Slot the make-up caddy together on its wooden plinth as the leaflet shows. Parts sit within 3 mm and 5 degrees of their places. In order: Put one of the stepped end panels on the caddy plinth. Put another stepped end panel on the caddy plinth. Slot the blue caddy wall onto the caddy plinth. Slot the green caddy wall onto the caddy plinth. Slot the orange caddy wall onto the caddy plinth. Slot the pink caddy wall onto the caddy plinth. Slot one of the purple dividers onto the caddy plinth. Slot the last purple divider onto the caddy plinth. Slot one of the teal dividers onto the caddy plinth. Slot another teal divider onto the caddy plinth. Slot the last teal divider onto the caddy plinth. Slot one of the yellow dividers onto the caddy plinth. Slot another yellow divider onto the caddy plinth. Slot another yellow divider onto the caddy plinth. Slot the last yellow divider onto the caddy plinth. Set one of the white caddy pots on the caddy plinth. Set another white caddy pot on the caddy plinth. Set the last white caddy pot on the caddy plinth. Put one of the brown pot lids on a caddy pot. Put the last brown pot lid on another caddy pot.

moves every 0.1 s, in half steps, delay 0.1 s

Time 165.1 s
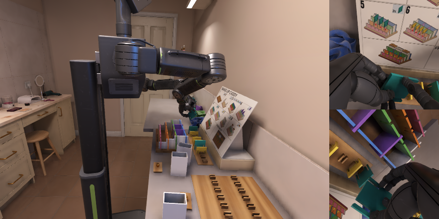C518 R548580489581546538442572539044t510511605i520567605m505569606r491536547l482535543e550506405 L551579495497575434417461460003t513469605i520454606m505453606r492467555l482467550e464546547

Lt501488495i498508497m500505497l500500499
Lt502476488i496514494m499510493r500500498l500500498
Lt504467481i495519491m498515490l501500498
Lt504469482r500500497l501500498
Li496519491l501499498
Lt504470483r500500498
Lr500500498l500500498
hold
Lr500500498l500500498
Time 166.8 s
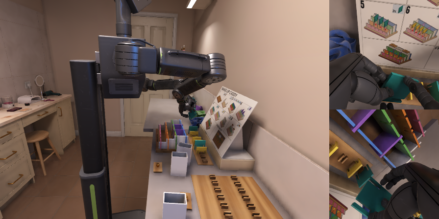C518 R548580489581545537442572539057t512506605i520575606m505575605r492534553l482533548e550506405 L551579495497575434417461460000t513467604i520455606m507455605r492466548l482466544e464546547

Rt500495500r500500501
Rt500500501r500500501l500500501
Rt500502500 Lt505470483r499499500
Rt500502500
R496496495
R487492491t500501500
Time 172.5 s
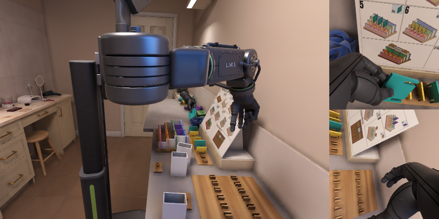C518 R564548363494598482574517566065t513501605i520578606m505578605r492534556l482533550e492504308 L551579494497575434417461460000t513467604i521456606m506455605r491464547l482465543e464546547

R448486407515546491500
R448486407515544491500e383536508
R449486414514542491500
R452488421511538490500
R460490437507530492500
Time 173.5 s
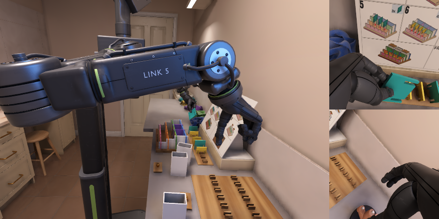C518 R548544334500600501597500524065t513501605i520578606m505578605r492534556l482533550e454514311 L551579494497575434417461460000t513467604i521456606m506455605r491464547l482465543e464546547

R498498501
hold
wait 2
R495498504
hold
hold
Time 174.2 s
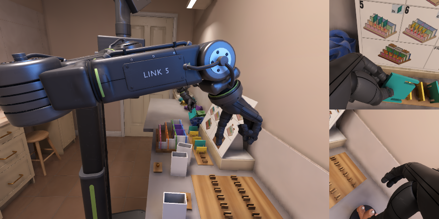C518 R548544334500600500597500524065t513501605i520578606m505578605r492534556l482533550e454513311 L551579494497575434417461460000t513467604i521456606m506455605r491464547l482465543e464546547

hold
hold
L498484501
L498468501
L496444502
L496430500e516466519
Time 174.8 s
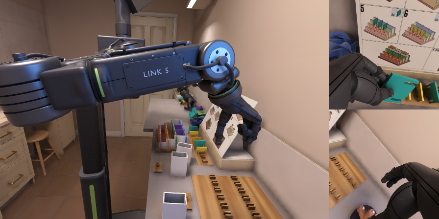C518 R548544334500600500597500524065t513501605i520578606m505578605r492534556l482533550e454513311 L551576494497575434417461460000t513467604i521456606m506455605r491464547l482465543e465545547

L498428501e518456525
L498442501498498501500e515454524
L498464501e509468515
L496482502
hold
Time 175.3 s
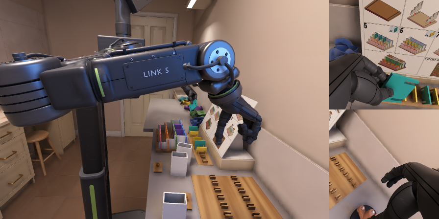C518 R548544334500600500597500524065t513501605i520578606m505578605r492534556l482533550e454513311 L551564494497575434418461459000t513467604i521456606m506455605r491464547l482465543e468538552

hold
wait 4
L497500504
hold
hold
hold
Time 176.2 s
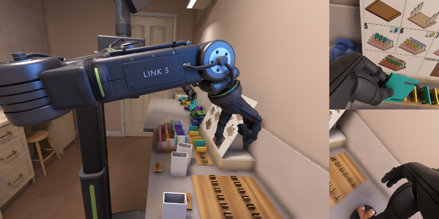C518 R548544334500600500597500524065t513501605i520578606m505578605r492534556l482533550e454513311 L551564495497575433418461459000t513467604i521456606m506455605r491464547l482465543e468537552

hold
B496501500
B484504500
B469508499
B459511498
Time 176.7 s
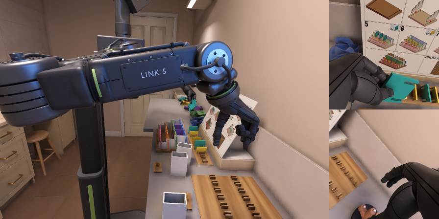C518 R545544334499600500597501524065t513501605i520578606m505578605r492534556l482533550e451513311 L548564495497575434418460459000t513467604i521456606m506455605r491464547l482465543e465537552

B457512499
B464510499
B479506499
hold
L526508499501500502500
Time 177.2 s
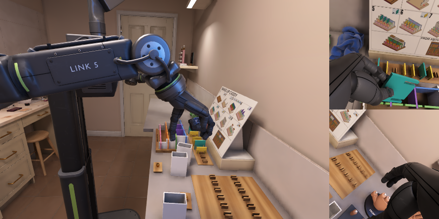C518 R521542335501600500597499523065t513501605i520578606m505578605r492534556l482533550e431513311 L525563495498575433417462460000t513467604i521456606m506455605r491464547l482465543e446537552

hold
L497498499
hold
hold
hold
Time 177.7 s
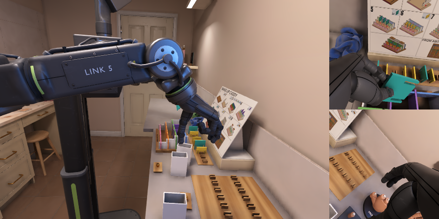C518 R525544334500600500597500523065t513501605i520578606m505578605r492534556l482533550e431513312 L529564495497575434417461459000t513467604i521456606m506455605r491464547l482465543e446537553

hold
hold
hold
hold
hold
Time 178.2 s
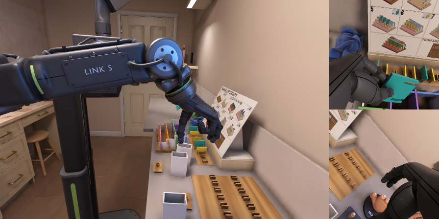C518 R526544335500600500597500523065t513501605i520578606m505578605r492534556l482533550e432513311 L530564495497575434417461459000t513467604i521456606m506455605r491464547l482465543e446537553

L495498498502504499500
L497502495504510500500
L499504489509520500500e518492500
L497504484513528500500e524480504
L493504481517534499500e529474504
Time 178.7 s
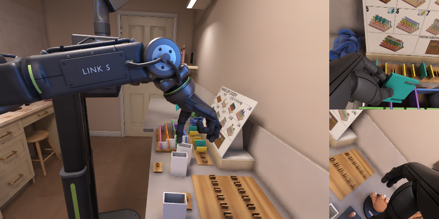C518 R525544335500600500597500523065t513501605i520578606m505578605r492534556l482533550e432513311 L529564493491578438414463466000t513467604i521456606m506455605r491464547l482465543e449536552

L493506479519538498500e532474503
L492506477521542497500e533476500
L491508476520542495500e534478497
L491506476519542493500e531480496
L491508476519542493500e528490494
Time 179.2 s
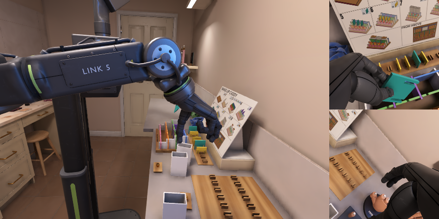C518 R525544335500600500597500523065t513501605i520578606m505578605r492534556l482533550e431513311 L527566489478585453406468485000t513467604i521456606m506455605r491464547l482465543e454531553

L491508476518542492500e529482495
L491508476520542491500t505471484i494519490m498514491e529482495
L491506476519542489500
L489506476516542488500
L489508476516542488500
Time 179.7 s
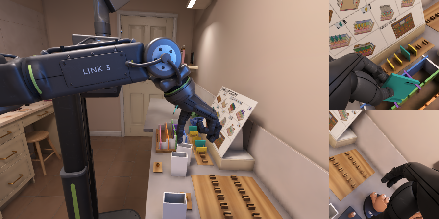C518 R525544334500600500597500523065t513501605i520578606m505578605r492534556l482533550e431513311 L526568484472592474404474511000t513467604i521456606m506455605r491464547l482465543e460528552

L489510476516542486500i494517491m497515491
L488510475516542486500
L488508475513542485500
L487508477512542483500
L487508477512542483500
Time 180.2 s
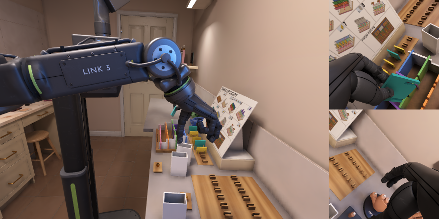C518 R525544334500600500597500523065t513501605i520578606m505578605r492534556l482533550e431513311 L524571480477597493410481538000t513467604i521456606m506455605r491464547l482465543e464529549

L487510477511542482500
L486510475509542482500
L487510477507542481500
L485510478507542481500
L485510478506542480500
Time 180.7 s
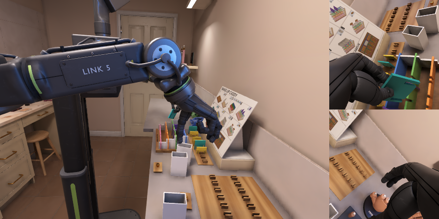C518 R525544334500600500597500523065t513501605i520578606m505578605r492534556l482533550e431513311 L522573474491599506426489566000t514467604i521456606m506455605r491464547l482465543e465530548

L486510480506542480500
L486512480504540480500
L486512480501540479500
L486512480501542478500
L486512480499542478500
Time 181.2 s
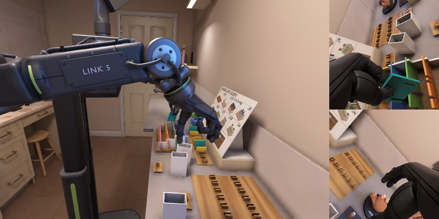C518 R525544334500600500597500523065t513501605i520578606m505578605r492534556l482533550e431513311 L520576470507599510445496584000t514467604i521456606m506455605r491464547l482465543e464531548

L484514481499542478500
L487514482497542479500
L487514482497542479500
L487514482495540480500
L488516484494538483500
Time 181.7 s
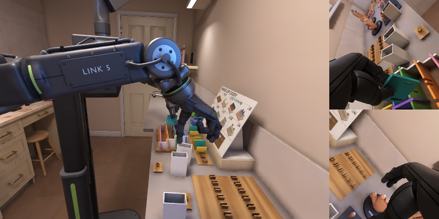C518 R525544334500600500597500523065t513501605i520578606m505578605r492534556l482533550e431513311 L519579466525597504474503597000t514467604i521456606m506455605r491464547l482465543e463532549

L487516486495534485500
L490514489494526487500t506470483
L492514493496518491500
L495508498497510495500
L496504500
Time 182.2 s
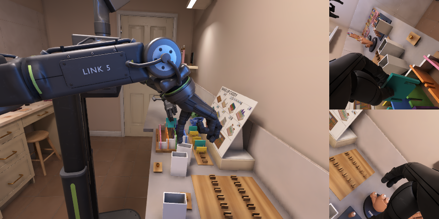C518 R525544334500600500597500523065t513501605i520578606m505578605r492534556l482533550e431513311 L517582462534594494495508600000t514467604i521456606m506455605r491464547l482465543e462533549

hold
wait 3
L498500501
L500502500498498501500
L503504501496498502500
L503506501
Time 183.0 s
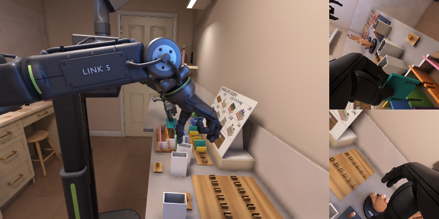C518 R525544334500600500597500523065t513501605i520578606m505578605r492534556l482533550e431513311 L517582462535594493496509600000t514467604i521456606m506455605r491464547l482465543e461533549

L501508502496498500500
L500508500
L498510501497498499500
L498512501
L498514501500498500500
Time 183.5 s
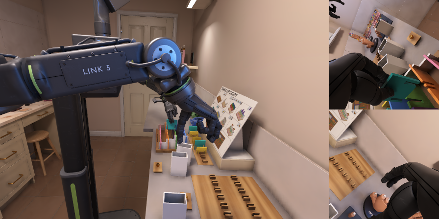C518 R525544334500600500597500523065t513501605i520578606m505578605r492534556l482533550e431513311 L518584462534594491495511599000t514467604i521456606m506455605r491464547l482465543e461534549

L498514501
L496514502
L496512502
L496512502
L496512502
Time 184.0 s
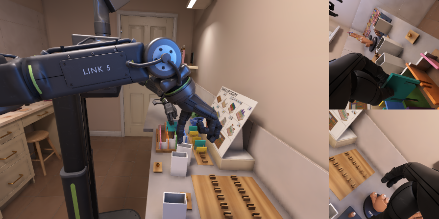C518 R525544334500600500597500523065t513501605i520578606m505578605r492534556l482533550e431513311 L518587462534594492494511599000t514467604i521456606m506455605r491464547l482465543e461535548

L498514501
L498514501
L498516501
L498516501
L498516501
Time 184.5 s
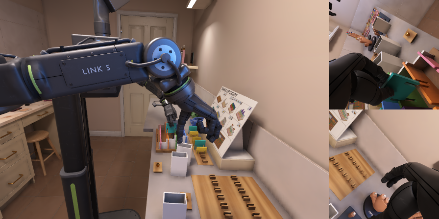C518 R525544334500600500597500523065t513501605i520578606m505578605r492534556l482533550e431513311 L518591462534594492494511599000t514467604i521456606m506455605r491464547l482465543e460537547

L498514501
L498514501
L498514501
L498514501
L498514501
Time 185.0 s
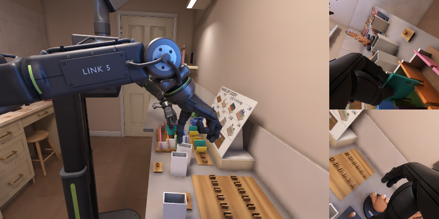C518 R525544334500600500597500523065t513501605i520578606m505578605r492534556l482533550e431513311 L518593462534594492494511599000t514467604i521456606m506455605r491464547l482465543e460538547

L498516501
L498516501
L498516501
L498514501
L498514501
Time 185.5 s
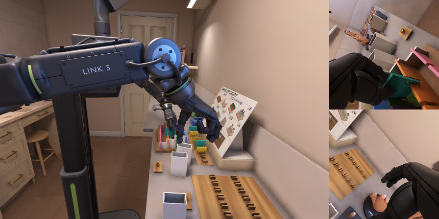C518 R525544334500600500597500523065t513501605i520578606m505578605r492534556l482533550e431513311 L518597462534594492494511599000t514467604i521456606m506455605r491464547l482465543e460539546

L501514502
L501514502
L501516502
L498516501
L498514501
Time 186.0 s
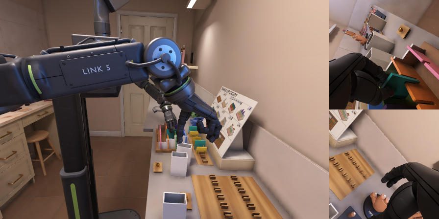C518 R525544334500600500597500523065t513501605i520578606m505578605r492534556l482533550e431513311 L519600462534594492494511599000t514467604i521456606m506455605r491464547l482465543e461540545

L498514501
L498514501
L498516501
L498516501
L498516501
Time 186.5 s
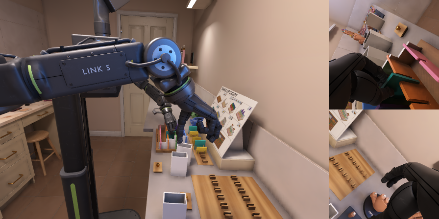C518 R525544334500600500597500523065t513501605i520578606m505578605r492534556l482533550e431513311 L519603462534594492494511599000t514467604i521456606m506455605r491464547l482465543e460541544

L498514501
L498514501
L498514501
L498514501
L498512501
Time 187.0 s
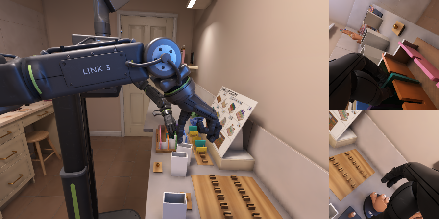C518 R525544334500600500597500523065t513501605i520578606m505578605r492534556l482533550e431513311 L519606462534594492494511599000t514467604i521456606m506455605r491464547l482465543e461542544

hold
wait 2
L498500501t503484493i497509496m498508496
Lt501500500i500501500m500501500
L498498501t500501500i500499500m500499500
Lt500501500i500498500m501498500
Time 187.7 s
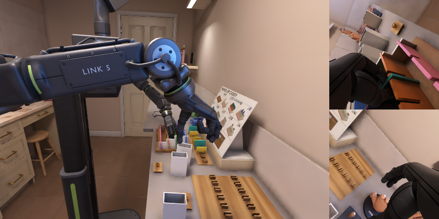C518 R525544334500600500597500523065t513501605i520578606m505578605r492534556l482533550e431513311 L519607462534594492494511599001t513469604i521455606m506454605r491464547l482465543e461543543

Lt500501500i500498500m500498500
L496496502t500502500i500497500m500497500
L496482502t500505500i499494500m500495500r500500501l500502502
L498464501t500504500m499496500r500502505l500501502
L503444501t500502500r500501504l501502505
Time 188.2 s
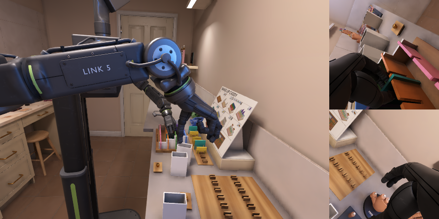C518 R525544334500600500597500523065t513501605i520578606m505578605r492534556l482533550e431513311 L519605462534594492494511599010t513473604i521450606m506450605r491464548l481466544e460542544

L510430498l500500503
L540434490500502500500t499499500r500500502l500500502
L576446482502504499500l500500501
L605470475r500500502l500500501
L623492471502504499500l501500501
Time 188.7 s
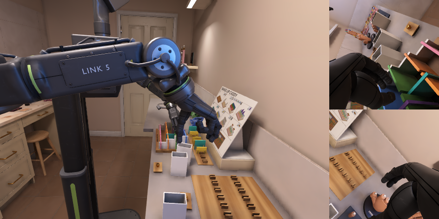C518 R525544335500600500597500523065t513501605i520578606m505578605r492534556l482533550e431513311 L527593460534594492495510599013t512473605i520448606m505448605r491466553l481467548e465538544

L628512471502504499500r500500502l501500501
L625526470504504498500
R496498502 L610540475504504498500l500500501
L592550479
L560550487501502497500r500501501
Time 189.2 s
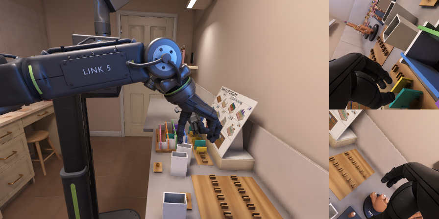C518 R525544334500600500597500523065t513501605i520578606m505578605r492534556l482533550e431513311 L553597454534594492498509600013t512473605i520448606m505448605r491466555l482467549e482540527

L534544493
L513530499
hold
hold
hold
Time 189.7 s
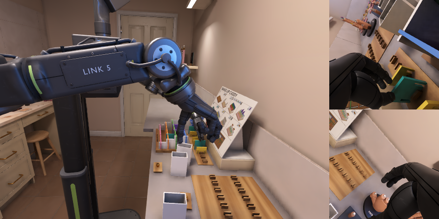C518 R525544334500600500597500523065t513501605i520578606m505578605r492534556l482533550e431513311 L560604453534594492499508600013t512473605i520448606m505448605r491467556l482467550e486544516

hold
L498512501
L498524501
L498528501502500499500
L498526501t500497500i500505499m500503500l501501501
L497518504t500495500i500507499m500505500
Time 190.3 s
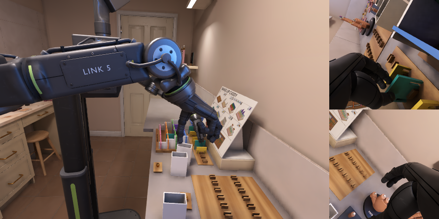C518 R525544334500600500597500523065t513501605i520578606m505578605r492534556l482533550e431513311 L560608453535594493499508600012t512473605i520448606m505448605r491467556l482467550e486545514

L497510504t500495500m500505500
L496504502t500495500i499505500m500505500
Lt500498500i499501500m500505500
Lt501494498i499502499m500503499
Lt503481492i498508496m499508495r500500498l500500498
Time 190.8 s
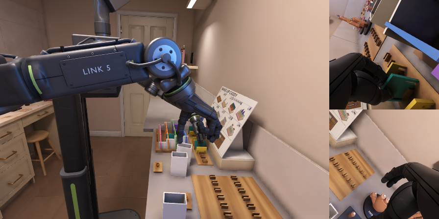C518 R525544334500600500597500523065t513501605i520578606m505578605r492534556l482533550e431513311 L560610453535594493499507600002t512469605i520454606m506454606r491467556l482468550e486546513

Lt505470484i497514493m499513491r500500497
L498496501t505469482i497515492m498515490l501500498
L498482501i496515493m500515491r500500497l501500498e506486508
L498464501t505470483i497516492
L496438502r500500498l500500498
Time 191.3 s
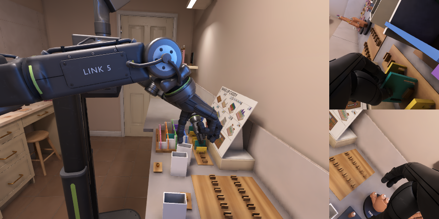C518 R525544334500600500597500523065t513501605i520578606m505578605r492534556l482533550e431513311 L560609453535594493499507600000t513466604i521455605m505455605r492467552l483467547e487544514

L492416506i495515493r500500498l500500498
L479396512
L464384521i497516492r500500498l500499498
L439388535498500501500t504471484i498518491r500499498e474444587
L418400547
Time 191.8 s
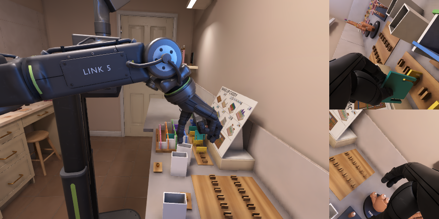C518 R525544334500600500597500523065t513501605i520578606m505578605r492534556l482533550e431513311 L558592454535593494499507600000t513466604i517454605m505455605r492467550l482467545e486537524

L396426557498498501500
L385448565i496516492r500499499l500499499
L377474568
L377492568499500503500
L385512565
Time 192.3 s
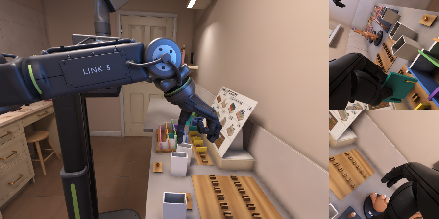C518 R525544334500600500597500523065t513501605i520578606m505578605r492534556l482533550e431513311 L537577466536593494498508600000t512466604i517454605m505455605r492466548l482466543e472529544

L398524556499500503500t503471483i499518491r500499499
L423530543
L449530528
L474520514i497516492r500499500
hold
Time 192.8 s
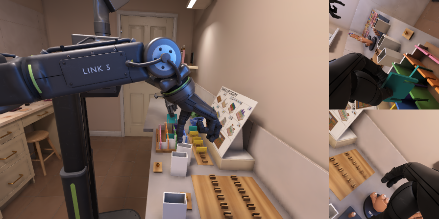C518 R525544335500600500597500523065t513501605i520578606m505578605r492534556l482533550e432513311 L518581477535593493497508600000t512466604i520455605m505455605r492465547l482465543e454527555

hold
hold
hold
hold
L498502501
L498502501498502501500
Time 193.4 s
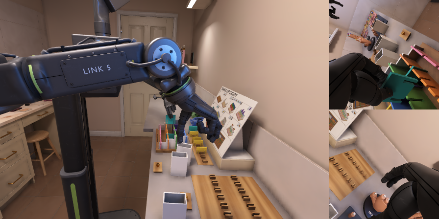C518 R525544335500600500597500523065t513501605i520578606m505578605r492534556l482533550e432513311 L517582477534594493497508600000t512466604i519455605m505455605r492464547l482465543e453527555

L498504501
L499504503499504503500t503471484
L499504503499504503500
L499504503499504503500
L498506501
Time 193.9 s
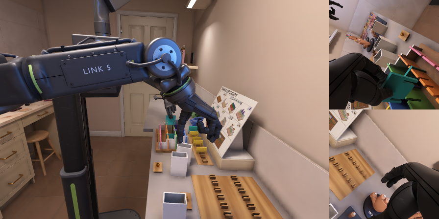C518 R525544335500600500597500523065t513501605i520578606m505578605r492534556l482533550e432513311 L517584478533594491500509600000t512466604i519455605m505455605r492464547l482465543e453527555

L498510501
L496512502500502500500
L496514502
L496514500
L497514499
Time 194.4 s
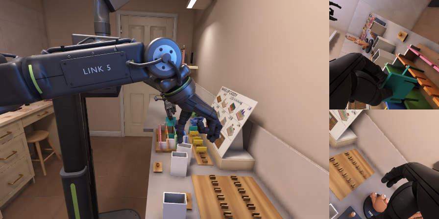C518 R525544335500600500597500523065t513501605i520578606m505578605r492534556l482533550e432513311 L517586478532594491501509600000t512466604i519455605m505455605r492464547l482465543e454528554

L498514501
L498514501
L496514502
L496514502t502471484
L496514502
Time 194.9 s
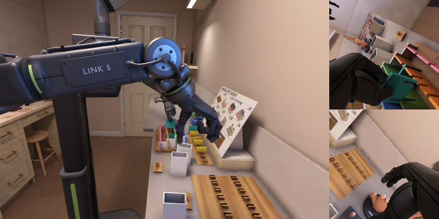C518 R525544334500600500597500523065t513501605i520578606m505578605r492534556l482533550e432513311 L517589478532594491501509600000t512466604i518455605m505455605r492464547l482465543e454530554

L498514501e505500497
L498516501
L498516501
L498516501
L498514501
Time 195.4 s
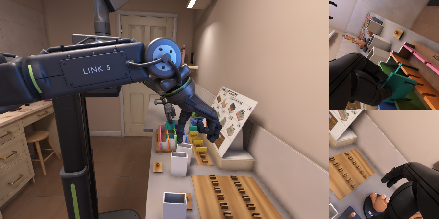C518 R525544334500600500597500523065t513501605i520578606m505578605r492534556l482533550e432513311 L517593478532594491501509600000t511466604i518455605m505455605r492464547l482465543e454530553

L498514501
L496514502
L496514502
L498514501
L498516501
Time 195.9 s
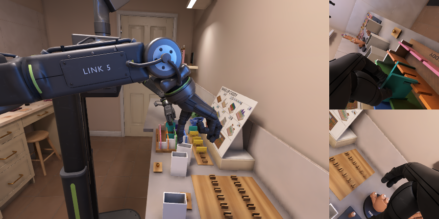C518 R525544334500600500597500523065t513501605i520578606m505578605r492534556l482533550e432513311 L517595478532594491501509600000t511466604i518455605m505455605r492464547l482465543e454531553

L498516501
L500514500
L500514500
L500514500
L500516500
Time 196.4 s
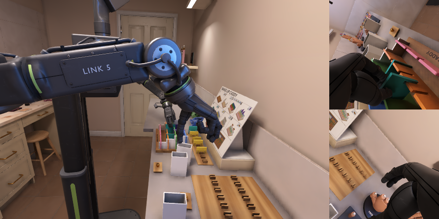C518 R525544335500600500597500523065t513501605i520578606m505578605r492534556l482533550e432513311 L517599478532594491501509600000t511466604i518455605m505455605r492464547l482465543e455533552

L500516500
L501516502t503472485m499515490
L501516502
L499516503
L499514503
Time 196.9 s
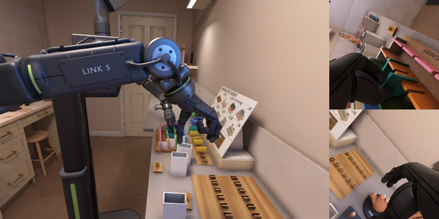C518 R525544334500600500597500523065t513501605i520578606m505578605r492534556l482533550e432513311 L517602477532594491501509600000t511466604i518455605m505455604r492464547l482465543e455534551

L499516503
L501516502
L501516502
L498514501
L498514501
